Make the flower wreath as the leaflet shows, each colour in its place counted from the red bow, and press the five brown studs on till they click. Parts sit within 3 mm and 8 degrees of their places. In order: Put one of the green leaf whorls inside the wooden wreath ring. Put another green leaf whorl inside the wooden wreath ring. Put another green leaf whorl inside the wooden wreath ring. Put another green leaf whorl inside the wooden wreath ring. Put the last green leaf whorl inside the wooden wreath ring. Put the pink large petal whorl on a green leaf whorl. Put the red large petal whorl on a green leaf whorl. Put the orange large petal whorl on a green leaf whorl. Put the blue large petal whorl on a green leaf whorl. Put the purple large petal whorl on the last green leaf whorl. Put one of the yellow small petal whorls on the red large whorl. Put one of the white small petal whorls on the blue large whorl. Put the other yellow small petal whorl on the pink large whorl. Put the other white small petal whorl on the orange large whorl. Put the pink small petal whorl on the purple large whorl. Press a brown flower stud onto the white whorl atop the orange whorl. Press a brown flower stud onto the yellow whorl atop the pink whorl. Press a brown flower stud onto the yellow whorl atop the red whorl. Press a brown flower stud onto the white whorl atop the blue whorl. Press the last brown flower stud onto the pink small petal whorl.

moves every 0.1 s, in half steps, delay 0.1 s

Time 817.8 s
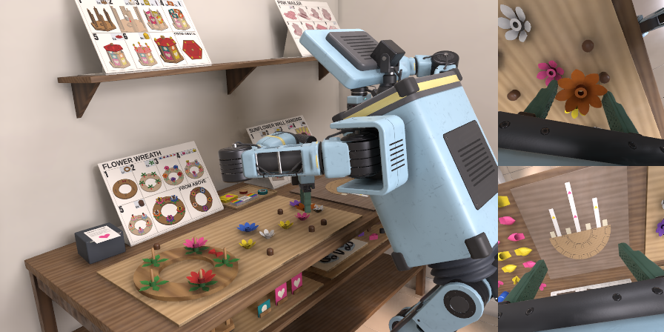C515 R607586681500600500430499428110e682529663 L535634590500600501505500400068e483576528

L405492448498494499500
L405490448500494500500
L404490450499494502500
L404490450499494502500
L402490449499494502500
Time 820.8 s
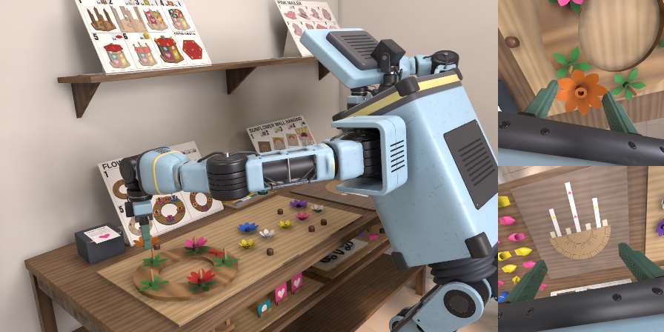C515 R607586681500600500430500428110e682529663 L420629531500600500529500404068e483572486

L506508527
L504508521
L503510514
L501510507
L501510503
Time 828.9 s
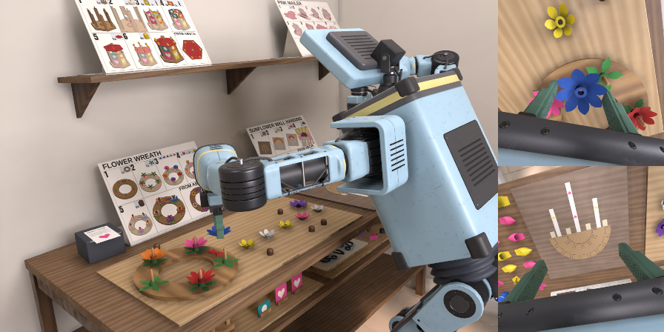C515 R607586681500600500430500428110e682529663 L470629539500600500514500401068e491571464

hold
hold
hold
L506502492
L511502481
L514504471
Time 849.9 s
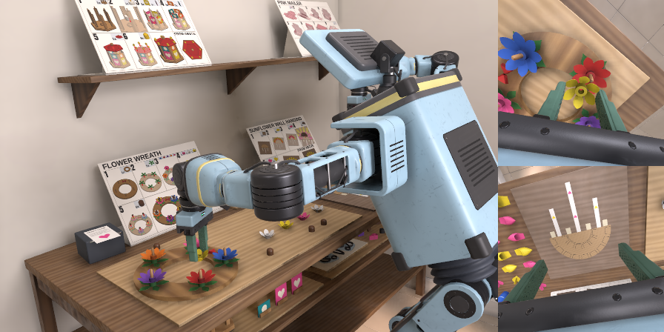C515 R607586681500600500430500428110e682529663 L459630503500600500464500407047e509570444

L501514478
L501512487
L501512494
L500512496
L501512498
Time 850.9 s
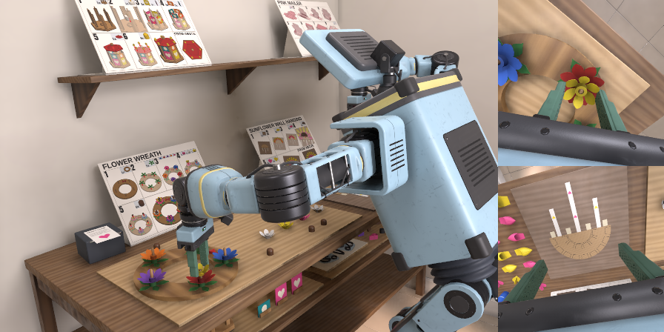C515 R607586681500600500430500428110e682529663 L459638499501600500464500407047e510570442

hold
hold
hold
L500500500500500500514
L500500500500500500510
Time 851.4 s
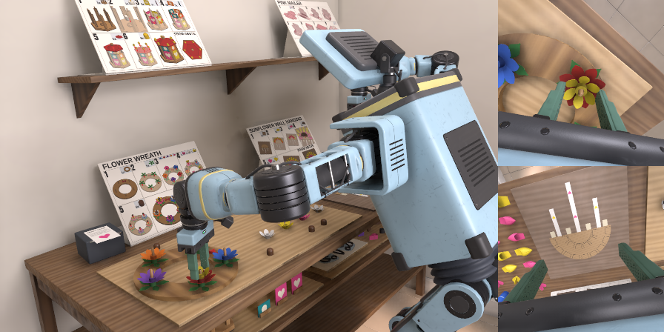C515 R607586681500600500430500428110e682529663 L459639499500600500464500407052e510570443

hold
hold
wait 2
L500486500
L502470505
L516456529
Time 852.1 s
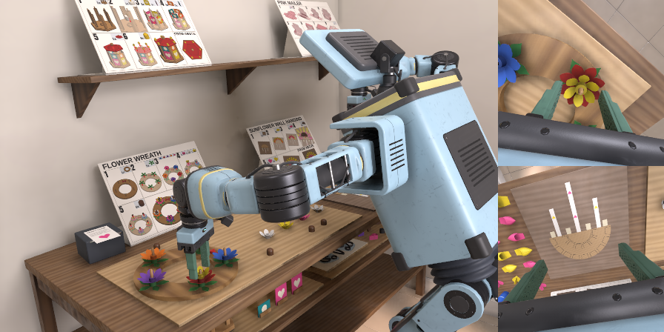C515 R607586681500600500430500428110e682529663 L459636500500600500464500407057e510569442

L534454554500500500505
L547472577
L555494589
L557508594500500500497
L559510595
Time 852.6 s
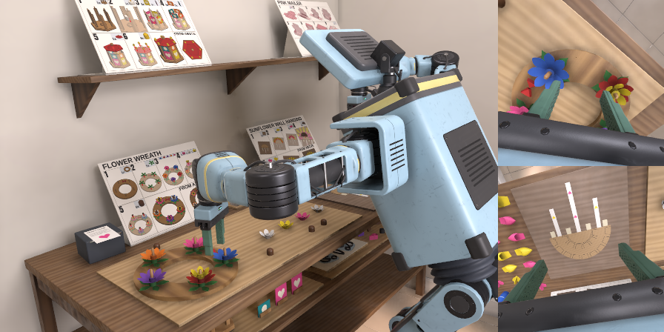C515 R607586681500600500430500428110e682529663 L472631520500600500464500407059e503570449

L559512595
L559514595e448506565
L557518594501498498500e450504572
L556520594
L558524592
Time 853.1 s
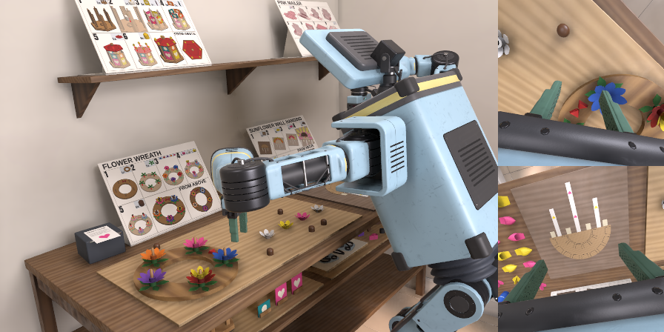C515 R607586681500600500430500428110e682529663 L488635545500600500465500406059e490572468

L558526592502500501500
L557528590
L554526586e474512602
L546522574e483514591
L535518561e491514572
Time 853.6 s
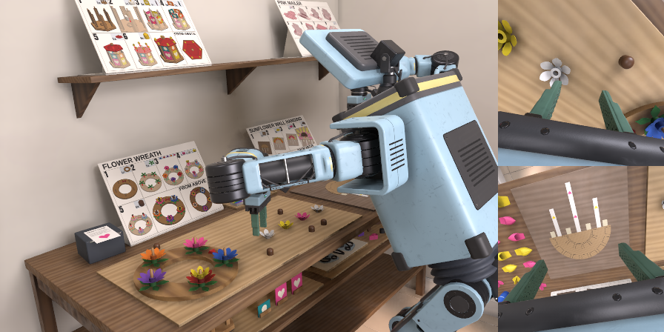C515 R607586681500600500430500428110e682529663 L502642568499600500465500406059e481576494

L525514539501498498500e496510546
L516508524
L509504510
hold
hold
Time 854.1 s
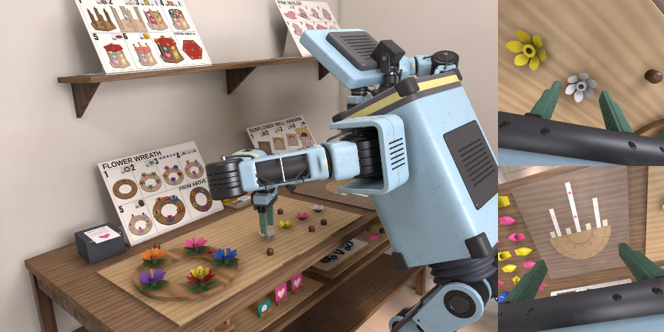C515 R607586681500600500430500428110e682529663 L506644574500600500466500406059e481578501

L498504499
L498510499
L500516500
L500520500
L500518500
L500512500
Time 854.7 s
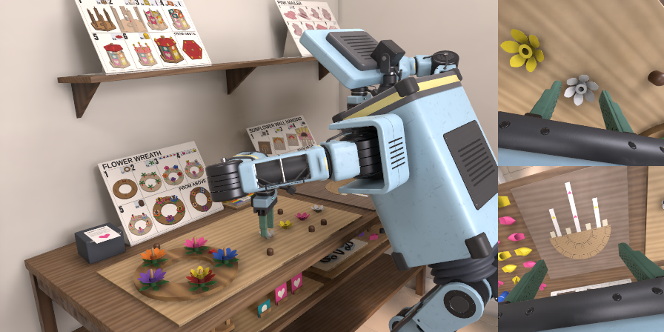C515 R607586681500600500430500428110e682529663 L506647574500600500466500406059e481580501

hold
hold
L500500500499502502476
hold
L500500500500500500500
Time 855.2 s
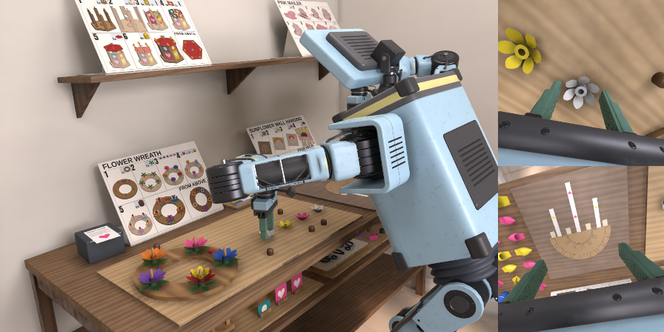C515 R607586681500600500430500428110e682529663 L506648574500600500465500406048e481580502

hold
hold
hold
L493494491500498500500
L481488479500496500500
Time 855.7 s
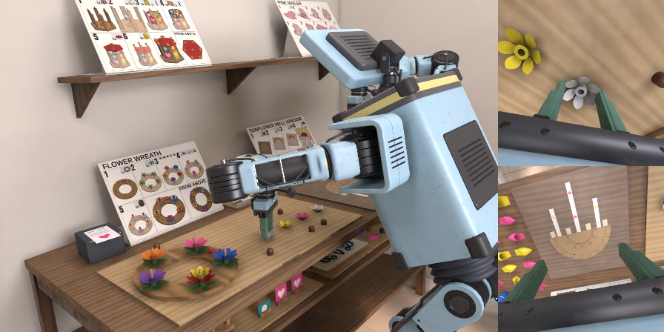C515 R607586681500600500430500428110e682529663 L506648573500600500466500406047e481580501

L464478458500494500500
L451470442500492500500
L442464432500490500500
L438462426500492500500
L437460425500492500500
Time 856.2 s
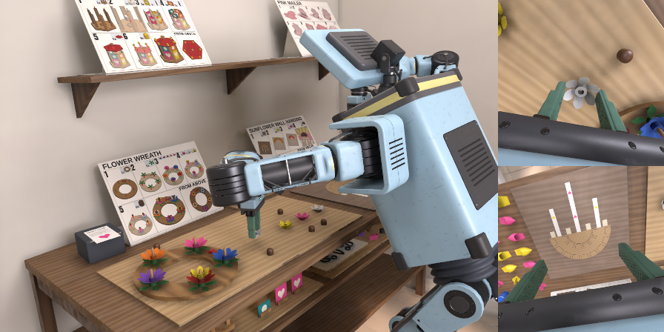C515 R607586681500600500430500428110e682529663 L494641560500600501472500404047e483576486

L437460425498492499500
L438464427498492499500
L440468431500492500500
L449472441499490502500
L461478453499492502500
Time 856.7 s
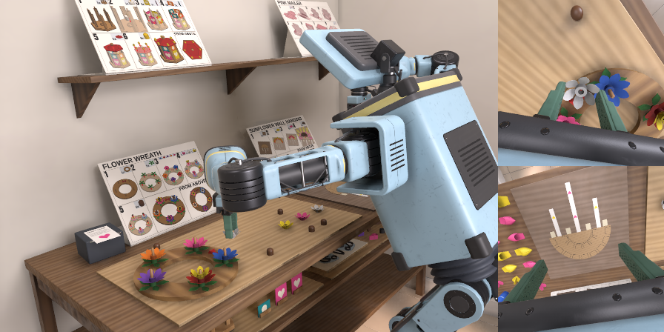C515 R607586681500600500430500428110e682529663 L477631540500600501480501402047e492571463

L472486468500494500500
L483492480500496500500
hold
hold
hold
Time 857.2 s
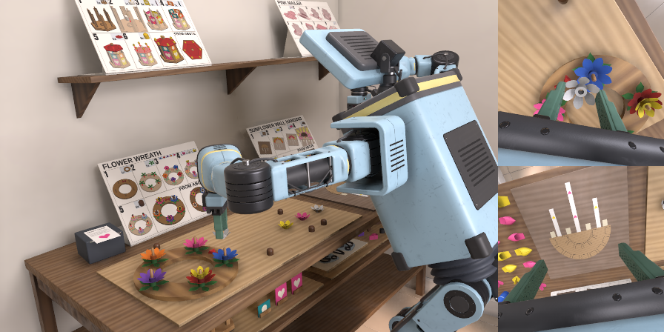C515 R607586681500600500430500428110e682529663 L472629535500600500483500401047e494571460

L501502492
L504504485
L507508479
L508510477
L505512483
L503514488
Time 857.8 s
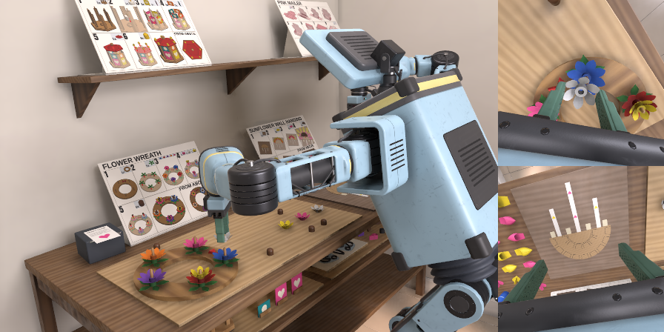C515 R607586681500600500430500428110e682529663 L474630530500600501483500401047e497571456

L501512492
L500510496
L500512500
L500516500
L500522500
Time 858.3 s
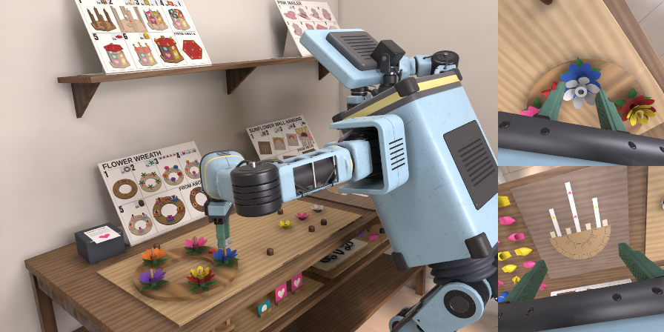C515 R607586681500600500430500428110e682529663 L474634529500600500483500401047e498571455

L500526500
L500522500
L500516500
hold
hold
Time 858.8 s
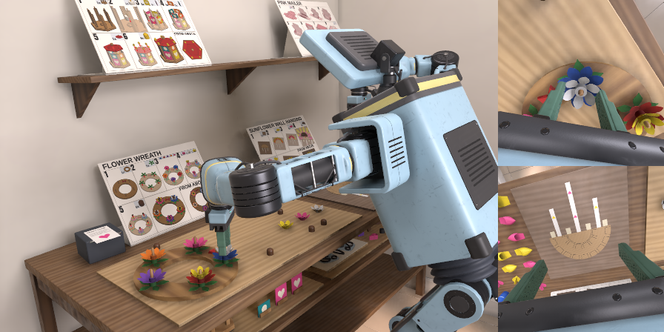C515 R607586681500600500430500428110e682529663 L474639529500600500483500401047e498572455

L500500500
hold
L500500500500500500514
L500500500500500500510
hold
hold
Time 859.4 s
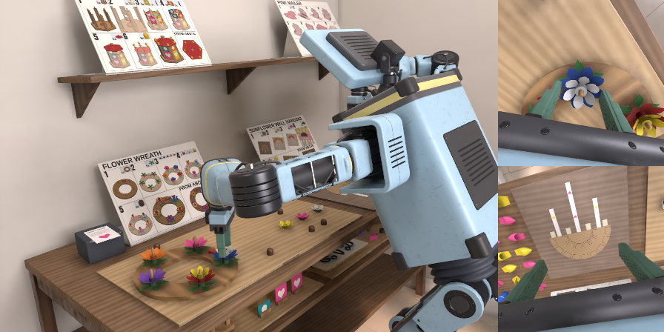C515 R607586681500600500430500428110e682529663 L474639529500600501483500401057e498572455

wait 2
L500488500
L503472503
L514458519500498500500
L530454537500494500505
L546474559500494500500e469494541
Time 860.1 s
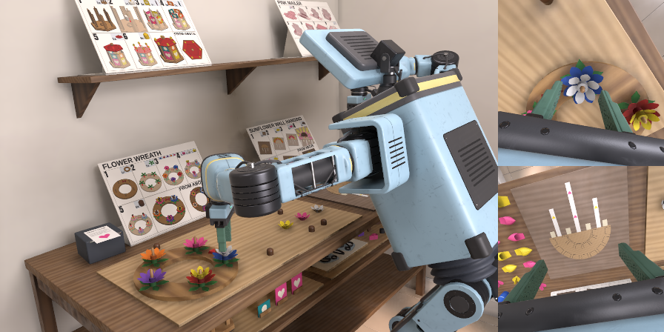C515 R607586681500600500430500428110e682529663 L475634530500600501484500401057e497571456

L557500575498492499500e461500561
L558512582500492500497e458504571
L564520580501492498500
L562522579501492498500
L563522581500492500500
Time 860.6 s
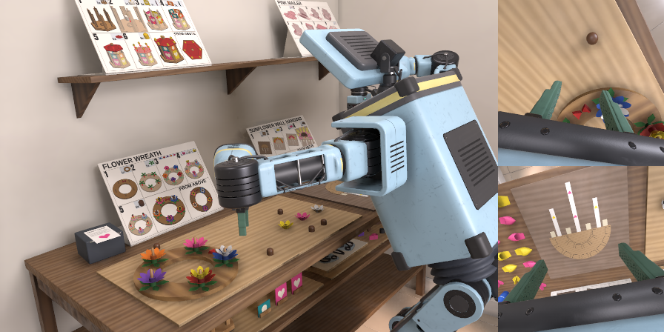C515 R607586681500600500430500428110e682529663 L492633551500600500492500400059e486573476

L563520581500490500500
L562520579500490500500e478512602
L562520579500492500500e483512600
L561520581503492499500e492514601
L560520578503492499500
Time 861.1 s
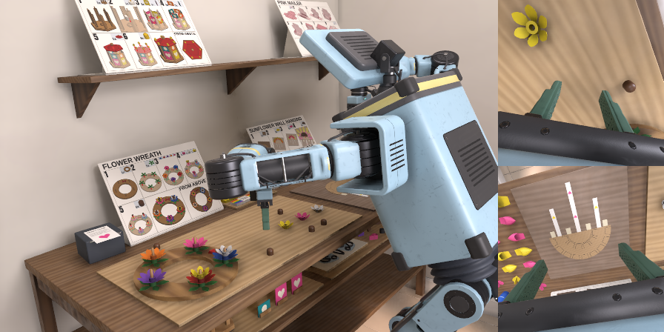C515 R607586681500600500430500428110e682529663 L509639573500600499500499400059e480577504

L556520572500492500500
L548516560500492500500
L538512549502492501500
L525508533502494501500
L515504520501496498500
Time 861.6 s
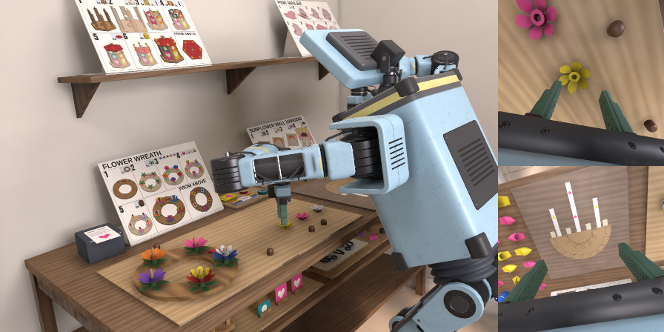C515 R607586681500600500430500428110e682529663 L521643589499600500508500400059e482581523

L507502509
hold
hold
hold
L499504497
L499510497
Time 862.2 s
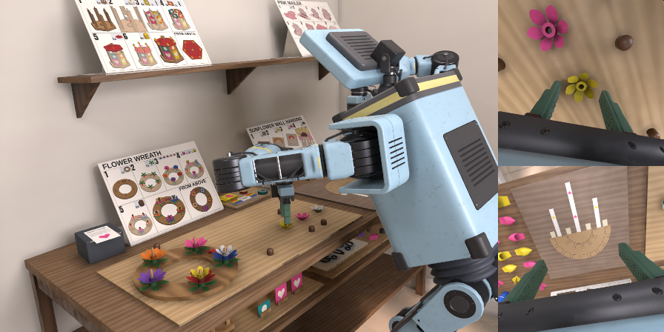C515 R607586681500600500430500428110e682529663 L523644591500600500509500400059e483581524

L498518499
L500522500
L500518500
L500510500
L500504500
